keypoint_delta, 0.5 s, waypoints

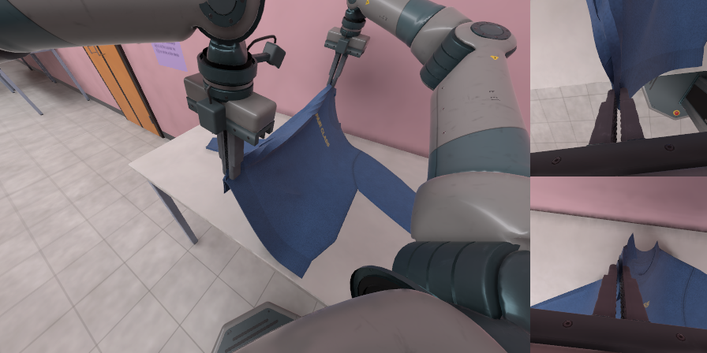R 267 251 764, -3 98 20, 82 14 -56, 7. L -69 252 261, -13 99 9, 81 15 -56, 6. Base. Head -24 46. Camera 1303, 0 72 69, 100 0 0

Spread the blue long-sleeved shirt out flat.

R496482498492496511499499506 L497481499490499507497499501 B500500500
